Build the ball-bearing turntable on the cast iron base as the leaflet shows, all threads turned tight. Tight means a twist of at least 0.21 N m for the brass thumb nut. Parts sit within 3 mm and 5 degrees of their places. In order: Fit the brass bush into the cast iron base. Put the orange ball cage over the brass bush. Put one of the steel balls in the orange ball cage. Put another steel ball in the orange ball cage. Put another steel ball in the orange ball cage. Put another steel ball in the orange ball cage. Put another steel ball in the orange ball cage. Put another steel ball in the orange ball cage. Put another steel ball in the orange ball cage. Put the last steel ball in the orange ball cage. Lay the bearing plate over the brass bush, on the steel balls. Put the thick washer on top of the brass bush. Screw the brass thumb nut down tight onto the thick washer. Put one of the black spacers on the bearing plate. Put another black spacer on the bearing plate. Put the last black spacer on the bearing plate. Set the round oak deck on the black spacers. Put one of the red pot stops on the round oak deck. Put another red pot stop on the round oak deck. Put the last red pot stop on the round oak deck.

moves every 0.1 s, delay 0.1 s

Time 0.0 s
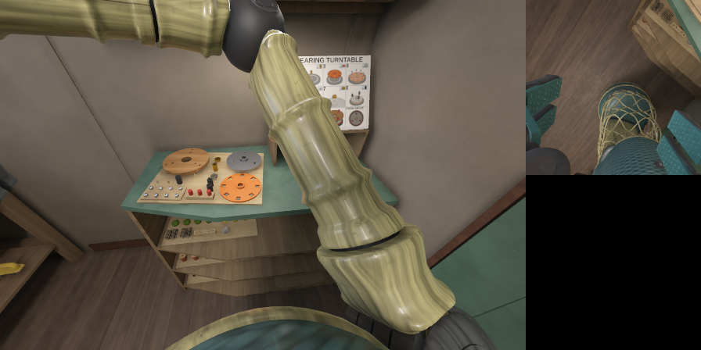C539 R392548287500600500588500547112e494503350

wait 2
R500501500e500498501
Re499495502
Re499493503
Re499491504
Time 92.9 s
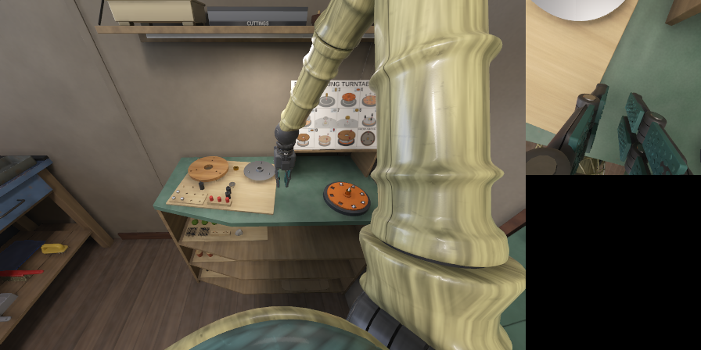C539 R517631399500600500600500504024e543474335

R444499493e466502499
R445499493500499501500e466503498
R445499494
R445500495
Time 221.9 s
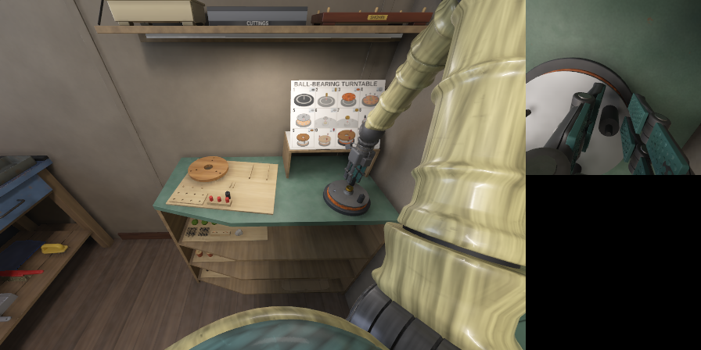C539 R602634411500600500599500517031e581483338

hold
hold
hold
R500493500
R500485500
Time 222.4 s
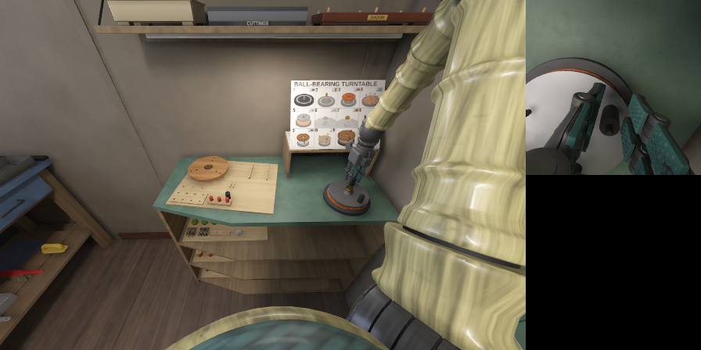C539 R602633411500600500599500517031e581482338

R499479500
R498478499
R495480499
R490483498
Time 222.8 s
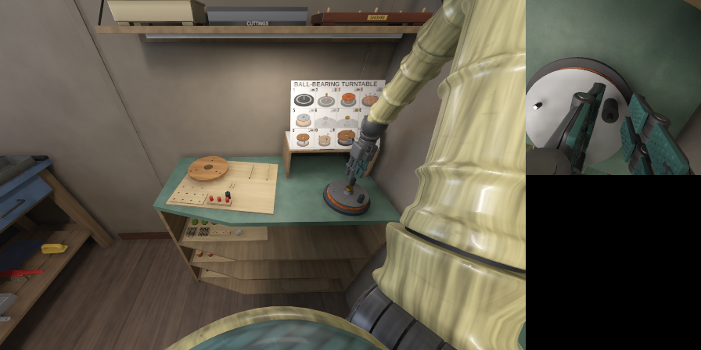C539 R602626411500600501599500517031e580479334

R480487496
R470490495499499500500
R460494493
R453497492500499500500
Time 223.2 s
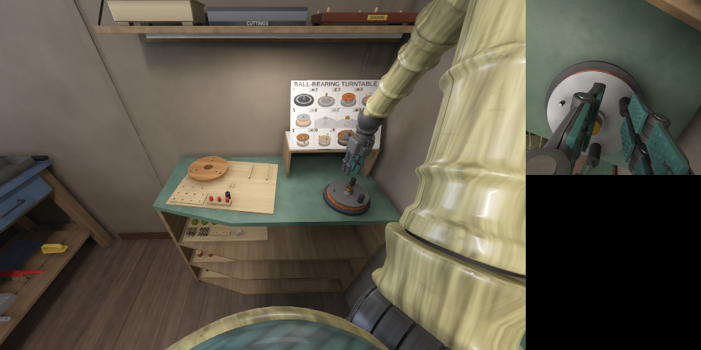C539 R594620409500600500598500518031e574474330

R449501491
R447502491500499500500
R446503491
R446503491500499501500
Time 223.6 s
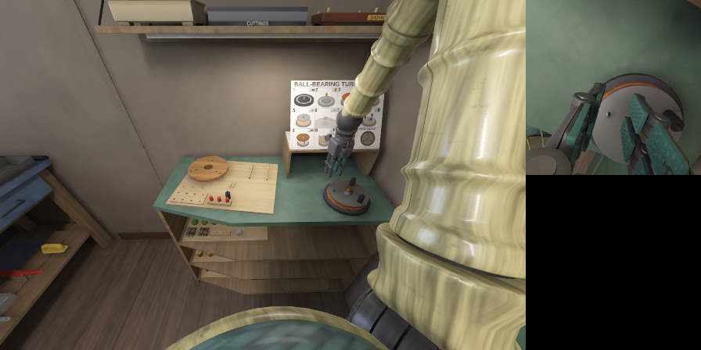C539 R572620406501600500598499519031e560471329

R447503492500499501500
R447502493
R447502493500499501500
R447503493e466500497
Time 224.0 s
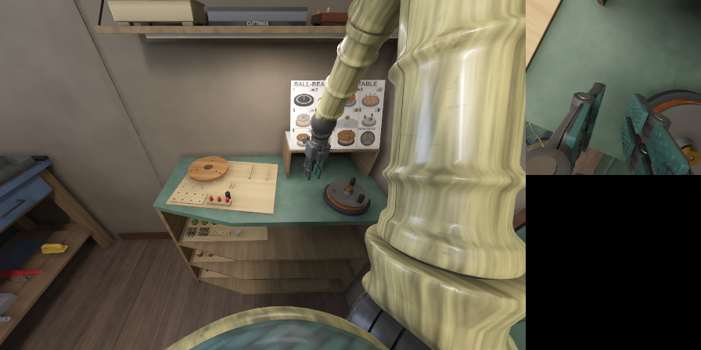C539 R549622402501600500598499520031e545469328

R447503493500499501500e464501497
R446503494e467502497
R446503494500499500500e469502497
R447503494e469504497
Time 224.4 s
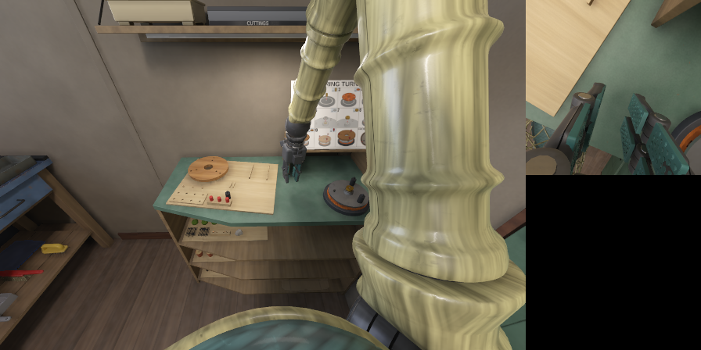C539 R526623399500600500598500521031e530469327

R447503495500499501500e469505496
R446502496
R446502496500499501500
R447503496
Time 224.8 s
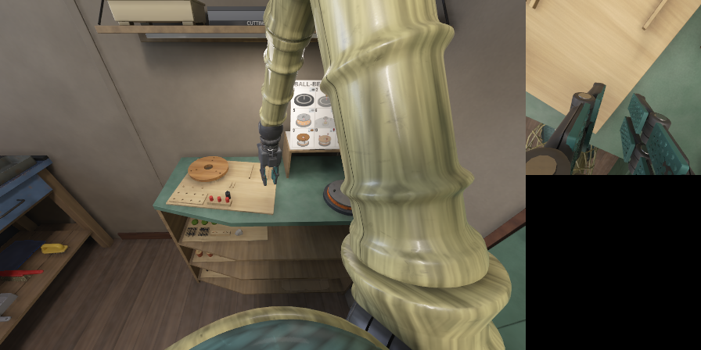C539 R502625396501600500597499523031e514471324

R447503496500499501500
R447504496
R451505497500499501500
R457505498
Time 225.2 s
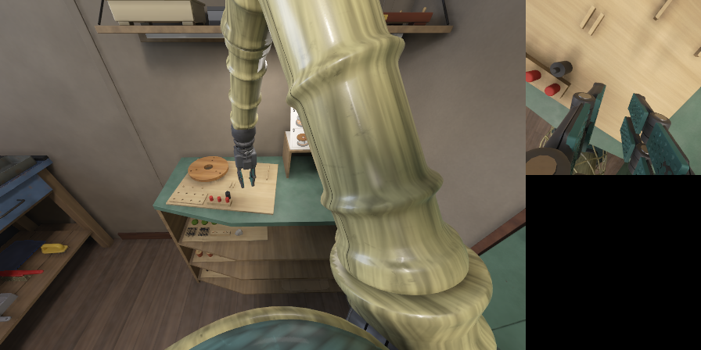C539 R479627394500600500597500524031e500475322

R465506498
R474508498500499500500
R483509499
R489509499
